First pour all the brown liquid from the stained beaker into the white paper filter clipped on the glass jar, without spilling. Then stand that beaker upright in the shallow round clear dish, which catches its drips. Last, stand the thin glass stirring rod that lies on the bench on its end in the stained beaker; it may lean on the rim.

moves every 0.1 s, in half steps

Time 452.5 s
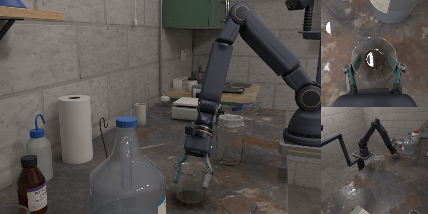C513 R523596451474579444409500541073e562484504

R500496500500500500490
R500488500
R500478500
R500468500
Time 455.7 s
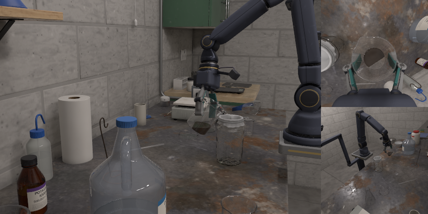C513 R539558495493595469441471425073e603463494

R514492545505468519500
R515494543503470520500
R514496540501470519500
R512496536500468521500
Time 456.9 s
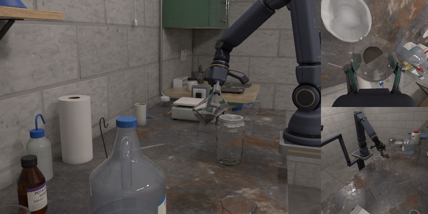C513 R546557514478588459504459409073e605463498

hold
hold
hold
hold
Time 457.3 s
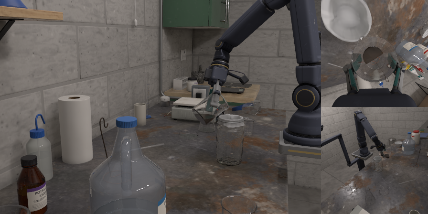C513 R546557514478588459504458409073e605463498

hold
hold
hold
R501498503500500504500
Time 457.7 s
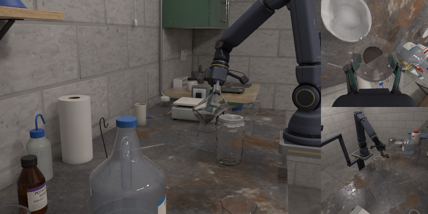C513 R546557514478588459504458409073e605463498

R503498504498500508500
R505498503495500513500
R508496502492500518500
R510494503493500521500
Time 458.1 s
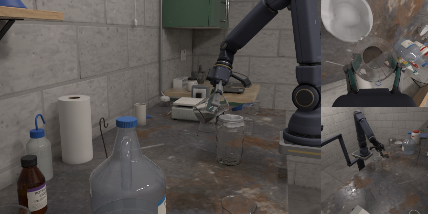C513 R547557514469584456508456411073e606463498

R511496504493500521500
R510496503492500518500
R507496504494500515500
R505496503496500511500
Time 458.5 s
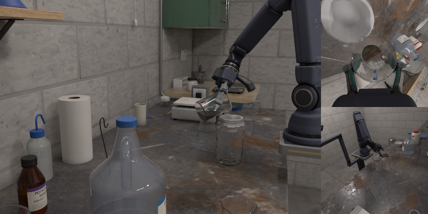C513 R549556515457576451515453413073e607463499

R503498502496500511500
R502498501497500510500
R502496501495500509500
R504496500495500509500
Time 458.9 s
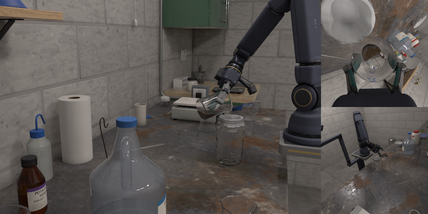C513 R549555515451571449519451415073e607463500

R504498500497500510500
R503498502497500510500
R503496502497500510500
R503496502497500510500
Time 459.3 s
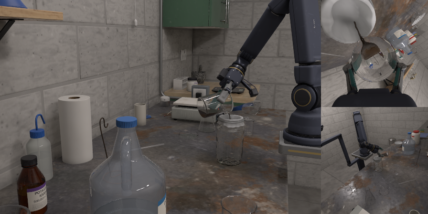C513 R550555516446566447522451416073e607463501

R503496502495500509500
R504496500496500507500
R503496502498500508500
R503496502497498510500
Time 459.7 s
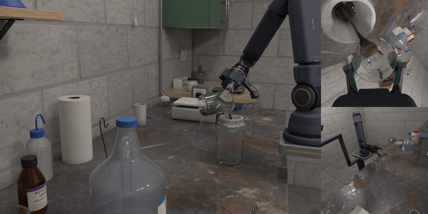C513 R551554516443561446525450417073e607463503

R503498502497500510500
R503496502497500510500
R504496500495500509500
R504496500495500509500
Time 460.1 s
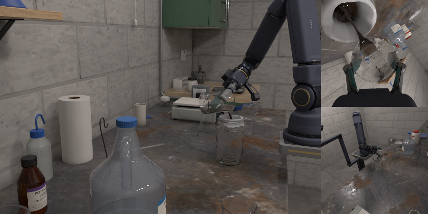C513 R552553516438555444529450419073e606464505

R503496502497500510500
R505496503497500510500
R506496501496500511500
R506496501495500513500
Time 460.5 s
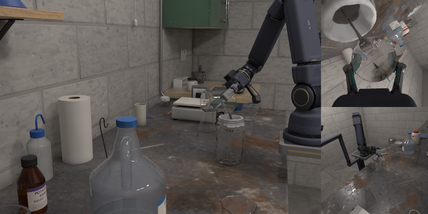C513 R553553517434548442533450420072e606465508

R508496502494500515500
R509494505493500517500
R509494505493500517500
R510494503493500517500
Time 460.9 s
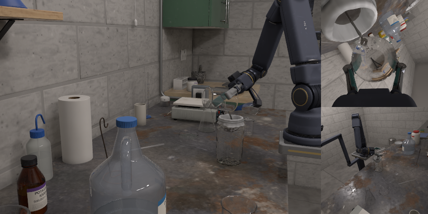C513 R555551517428536440540451422072e605467514

R511494504494500519500
R511496504494500519500
R510496503492500518500
R510496503493498517500
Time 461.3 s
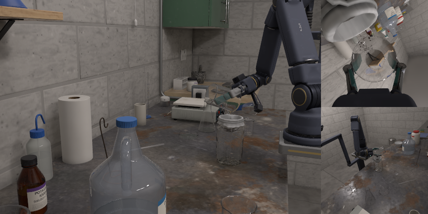C513 R557550518424522439546453425072e604470522

R507496504494498515500
R505498503496500511500
R504498500499500506500
hold
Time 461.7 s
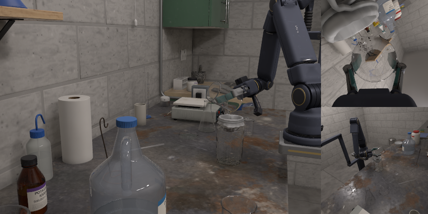C513 R559550519423514438551455427072e603472527

hold
R500500500499500502500
hold
hold
